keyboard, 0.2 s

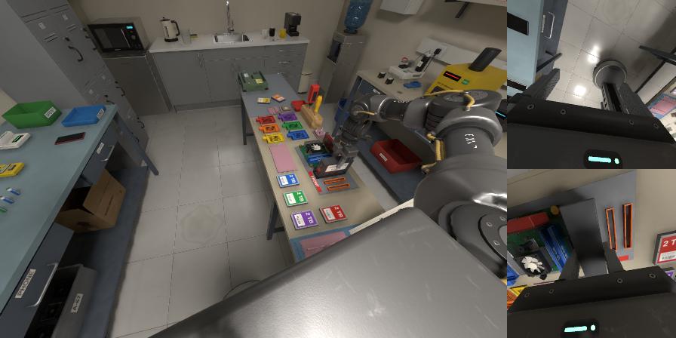R 395 597 545, 0 100 0, 20 0 -98, 40. L -550 259 156, 0 100 0, 92 0 39, 110. Base. Camera 697, 0 77 64, 100 0 0

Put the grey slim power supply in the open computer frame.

R> a2 f2 w3 k1 j2 x40
